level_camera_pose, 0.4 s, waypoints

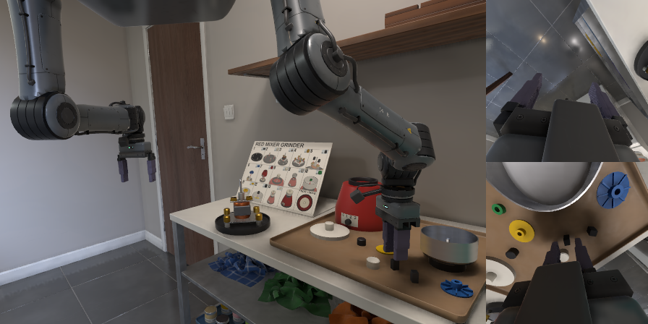R 340 314 628, 0 100 0, 6 0 -100, 31. L -367 176 958, 0 100 0, 98 0 -20, 94. Base. Camera 365, -1 14 99, 100 5 0
R585579407500600500506500400031 L408544489500600500598500480094 B500500500

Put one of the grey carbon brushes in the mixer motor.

R585585407500600500505500400026
